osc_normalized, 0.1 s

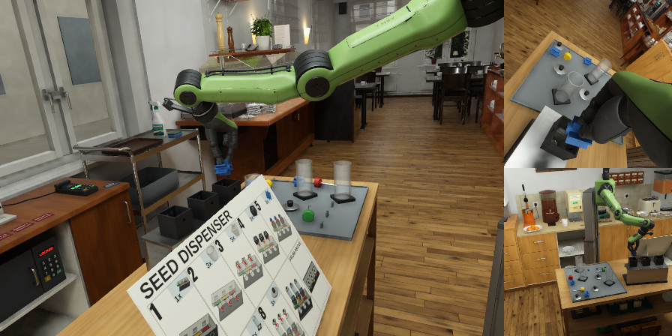R 393 -637 255, 2 4 -100, -94 -33 -3, 0, tips 14 38 125, 23 50 125, 6 53 125, -10 43 56. Base. Camera 861 164 519, -55 -78 -30, -80 59 -8

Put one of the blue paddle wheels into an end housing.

[-0.003, -0.001, -0.011, -0.018, -0.001, 0.004, 1.00, 0.000, 0.000, 0.000, 0.000, 0.000, 0.000, 0.000, 0.000, 0.000, 0.000, 0.000, 0.000, 0.000, 0.000, 0.000]
